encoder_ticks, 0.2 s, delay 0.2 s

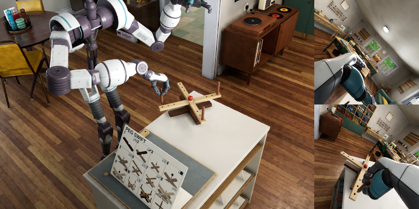R joints 99 41 -101 117 64 -44 27, 589 26 208, 5 1 -100, 52 85 4, 3, tips 21 44 153, 34 71 155, 9 65 154. L joints 17 38 47 131 68 -71 79, 519 489 561, 68 -72 -12, -73 -68 -2, 119, tips 21 13 152, 30 -130 154, 6 -130 154. Torso joints 552. Base. Camera 1613 -1044 1329, -54 55 -64, 74 67 -6
3175,2520,900,3384,2781,1545,2351,3,21,44,153,34,71,155,9,65,154,2242,2485,2585,3539,2826,1241,2947,119,21,13,152,30,-130,154,6,-130,154,552,0,0,2048

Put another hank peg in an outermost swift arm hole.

3179,2505,884,3366,2812,1545,2341,0,22,51,151,32,63,152,9,64,153,2242,2484,2585,3539,2826,1241,2946,119,21,13,152,30,-130,154,6,-130,154,553,0,0,2048
